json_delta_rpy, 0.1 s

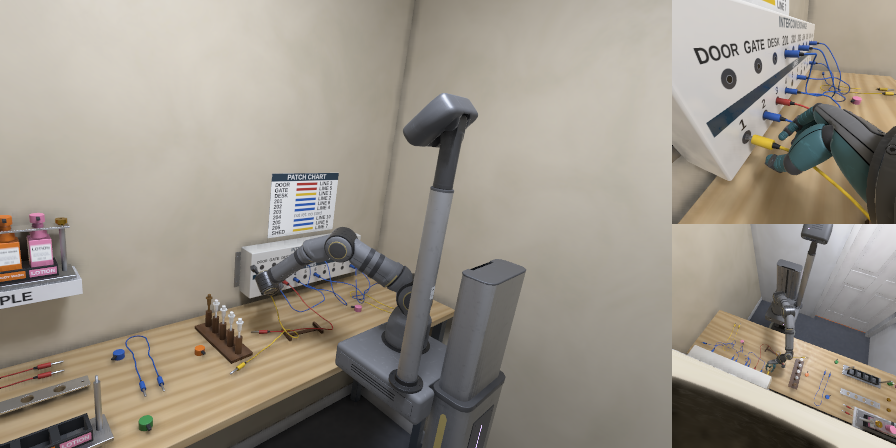R 618 136 102, 71 0 -71, -1 -100 0, 15, tips 13 20 104, 13 59 105, 5 36 62. Base. Camera -511 926 777, 69 -68 -26, -68 -73 11

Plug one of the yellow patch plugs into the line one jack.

{"arm": {"grip": 0.17, "thumb": {"thumb_x": -0.1, "thumb_y": 2.6, "thumb_z": 0.0}, "index": {"index_x": 0.5, "index_y": -2.6, "index_z": 0.0}}}
